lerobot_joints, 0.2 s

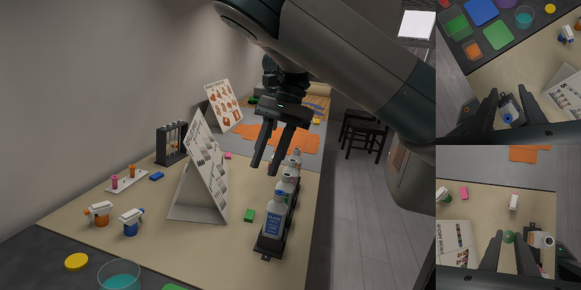R joints 116 43 -112 122 -81 97 -14, 499 -294 245, -1 -34 -94, -100 4 0, 25. L joints 120 24 -106 133 -76 89 -11, 429 140 265, 14 29 -95, 91 -41 0, 42. Torso joints 747. Base. Camera 323 799 563, 31 -88 -36, -93 -36 9
{"right_j1.pos": 115.8, "right_j2.pos": 43.4, "right_j3.pos": -112.0, "right_j4.pos": 122.3, "right_j5.pos": -81.2, "right_j6.pos": 96.7, "right_j7.pos": -13.8, "right_grip.pos": 19, "left_j1.pos": 119.7, "left_j2.pos": 24.1, "left_j3.pos": -105.7, "left_j4.pos": 133.2, "left_j5.pos": -75.7, "left_j6.pos": 88.6, "left_j7.pos": -11.4, "left_grip.pos": 33, "t1.pos": 747.5, "forward.pos": 0.0, "left.pos": 0.0, "turn_left.pos": 0.0}

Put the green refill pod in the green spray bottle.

{"right_j1.pos": 115.7, "right_j2.pos": 34.6, "right_j3.pos": -108.1, "right_j4.pos": 127.9, "right_j5.pos": -77.5, "right_j6.pos": 95.0, "right_j7.pos": -7.0, "right_grip.pos": 17, "left_j1.pos": 121.2, "left_j2.pos": 38.5, "left_j3.pos": -104.6, "left_j4.pos": 133.6, "left_j5.pos": -82.5, "left_j6.pos": 91.9, "left_j7.pos": -43.2, "left_grip.pos": 33, "t1.pos": 747.7, "forward.pos": 0.0, "left.pos": 0.1, "turn_left.pos": 0.0}
